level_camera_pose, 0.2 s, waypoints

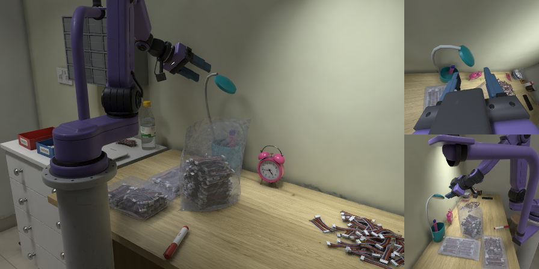R -3 175 1246, 81 49 33, 58 -56 -59, 56. Camera 564, 0 30 95, 100 0 0
R499544561581549533558444441056

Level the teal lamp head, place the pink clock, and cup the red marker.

R499548566589535529544418464056
